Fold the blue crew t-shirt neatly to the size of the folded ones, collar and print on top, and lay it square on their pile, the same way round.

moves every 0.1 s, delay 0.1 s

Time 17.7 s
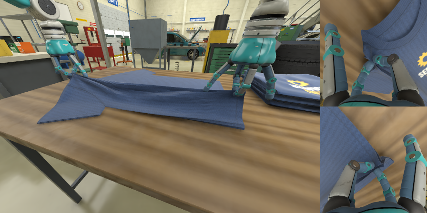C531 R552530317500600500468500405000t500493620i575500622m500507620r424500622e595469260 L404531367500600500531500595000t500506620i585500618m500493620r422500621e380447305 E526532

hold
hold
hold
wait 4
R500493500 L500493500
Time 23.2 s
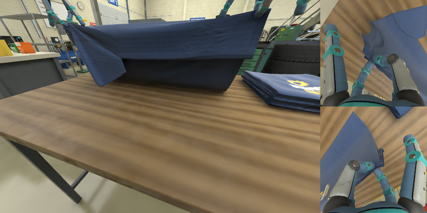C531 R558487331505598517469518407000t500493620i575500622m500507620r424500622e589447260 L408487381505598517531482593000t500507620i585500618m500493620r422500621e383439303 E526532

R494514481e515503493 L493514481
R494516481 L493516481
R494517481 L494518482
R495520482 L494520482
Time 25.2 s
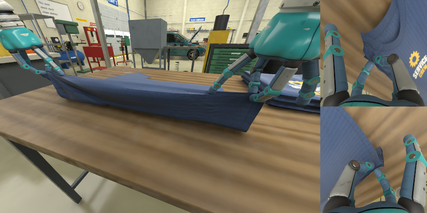C531 R547524298505598517469518407000t500493620i575500622m500507620r424500622e605462253 L397524348506598517532482593000t500507620i585500618m500493620r422500621e362452277 E526532

R500499500
hold
L500498499
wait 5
R498501495 L498502495
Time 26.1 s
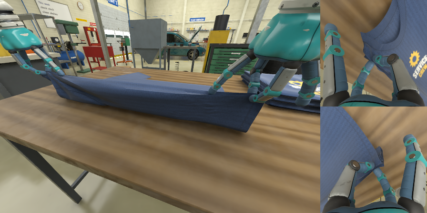C531 R547524298505598517469518407000t500493620i575500622m500507620r424500622e605463253 L397524348506598517532482593000t500507620i585500618m500493620r422500621e362452277 E526532

R497504490 L496505491
R496507487 L495507487
R496509486 L495508486
R495510484 L495509484
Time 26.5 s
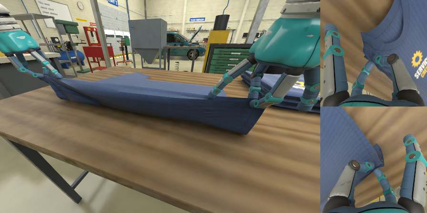C531 R546526295505598517469518407000t500493620i575500622m500507620r424500622e606464252 L396526345506598517532482593000t500507620i585500618m500493620r422500621e361452275 E526532

R494510483 L494510483
R494511482 L494512482
R494513481 L494513482
R494513482 L494513482
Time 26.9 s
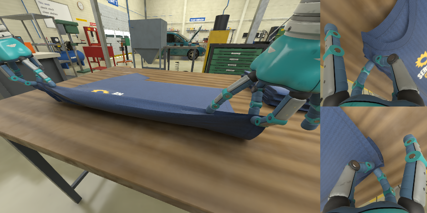C531 R543531288505598517469518407000t500493620i575500622m500507620r424500622e606466252 L394531338506598517532482593000t500507620i585500618m500493620r422500621e359454269 E526532

R494513483 L495512482
R493513483 L495513482
R493513484 L495513483e500494492
R494512485 L496512485499499500500e501490496
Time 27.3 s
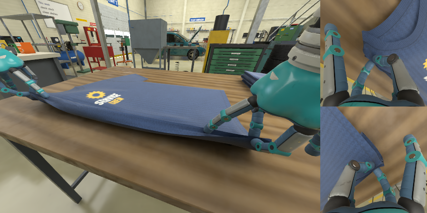C531 R541537281505598517469518407000t500493620i575500622m500507620r424500622e606471253 L392537331506598517532482593000t500507620i585500618m500493620r422500621e358454263 E526532

R495511487 L497510487e501493498
R496509488 L498509488500500500500e501496498
R496507491 L498508489e501496498
R497504494 L498504494
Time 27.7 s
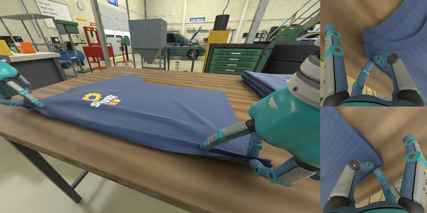C531 R538542275505598517469518407000t500493620i575500622m500507620r424500622e605474253 L391542325505599516531483593000t500507620i585500618m500493620r422500621e358451262 E526532

hold
hold
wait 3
R501499500
hold
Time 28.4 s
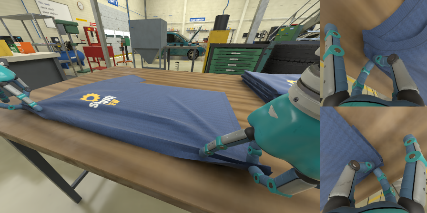C531 R537543274505598517469518407000t500493620i575500622m500507620r424500622e604475254 L390543323505598516531483593000t500507620i585500618m500493620r422500621e359450262 E526532

R500499500
L500499499
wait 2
R499499499t500515489i501500499m500477482r499500499 L499499499t500485489i501500499m500522482r499500499
R499499498t500500497i509500495m500494494r491500495 L499499498t500500497i504500497m500506494r492500495
R499499496t500481502i516500491m500517502r486500492 L499499497t500519502i507500495m500483502r489500493
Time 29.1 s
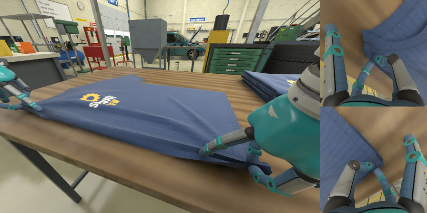C531 R537543274505598517469518407000t500493620i575500622m500507620r424500622e604475254 L390543323506598516531483593000t500507620i585500618m500493620r422500621e359450262 E526532

R499499496t500474503i519500488m500528503r485500491 L499499496t500526503i513500489m500472504r484500489e501496500
R499498496t500472503i514500490m500530504r487500491 L498498496t500527503m500469505r489500492e501494499
R499498496t500485501m500519502r491500493 L499498496t500515501i508500493m500481502r492500493e501495498
R499497496t500495501m500507501 L499497496t500505500i506500495m500492500
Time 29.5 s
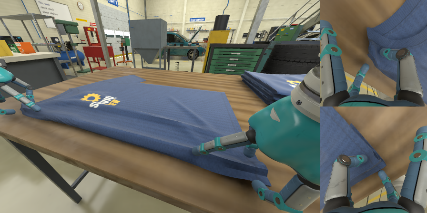C531 R537543273505598517469518407044t500470623i593500611m500528622r409500613e604476254 L390543322505598516531483593043t500530623i592500612m500473623r408500612e359449261 E526532

R499496496 L499496496i503500497
R499494497t500501500 L499495497i503500497
R499493498 L499493497r499500500
R499489499 L499489498i503500497r500500501
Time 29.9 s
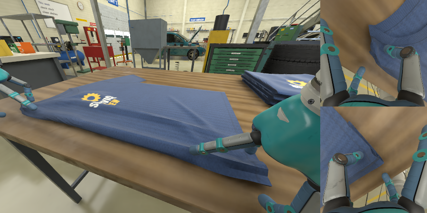C531 R537542271505598517469518407057t500465624i596500608m500535623r404500609e604475254 L389542321505598516531483593057t500535623i594500610m500465623r404500608e359448259 E526532

R499486499 L500486499r500500501
R500483501 L500483501
R501482502 L500482502
R501488501 L501488502r499500499
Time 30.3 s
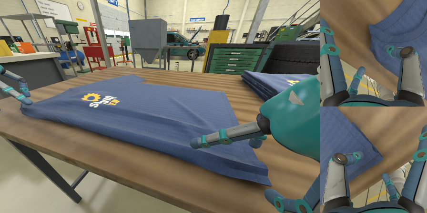C531 R537537271505598517469518407056t500465623i596500608m500535623r404500609e604471254 L389537320505598516531483593056t500535623i594500611m500465623r404500609e359448255 E526532

R500495500
hold
hold
R502493506499500500500 L502493506
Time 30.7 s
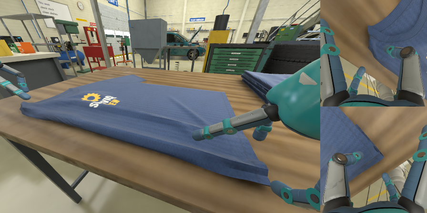C531 R537534272505598517469518407056t500465623i596500608m500535623r404500609e605469254 L389534321505598516531483593056t500535623i594500611m500465623r405500610e359447255 E526532

R504487514 L504487513499500500500
R506484520498500501500 L506483520498500501500
R507483522498500501500 L508482523497500501500
R509482526498500501500 L509482526
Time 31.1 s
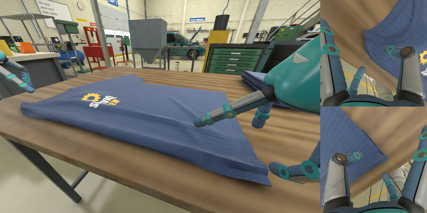C531 R538530277505599515469516406056t500465623i596500608m500535623r404500609e605467253 L391530326505599515531484594056t500535623i594500611m500465623r405500610e359447259 E526532

R509483528498500501500 L509483528498500500500
R510487530497500501500 L510487530497500501500
R510491532497500500500 L511492532497500501500
R511495534497500500500 L512496534497500501500
